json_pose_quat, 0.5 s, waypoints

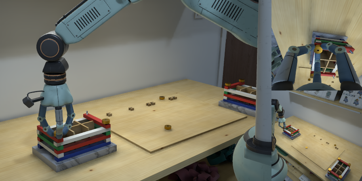R 435 432 113, 0 -1 -100, 92 -38 0, 20, tips 0 -14 145, 16 13 146, -16 12 146. Base. Camera -402 884 514, 71 -64 -28, -66 -75 1
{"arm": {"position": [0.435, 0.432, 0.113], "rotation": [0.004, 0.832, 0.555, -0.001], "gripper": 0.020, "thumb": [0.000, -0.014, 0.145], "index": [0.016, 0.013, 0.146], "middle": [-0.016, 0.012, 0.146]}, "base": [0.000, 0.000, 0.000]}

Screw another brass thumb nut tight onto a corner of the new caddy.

{"arm": {"position": [0.437, 0.435, 0.113], "rotation": [0.003, 0.999, 0.033, -0.003], "gripper": 0.005, "thumb": [-0.001, -0.009, 0.142], "index": [0.005, 0.007, 0.141], "middle": [-0.003, 0.003, 0.141]}, "base": [0.000, 0.001, 0.000]}
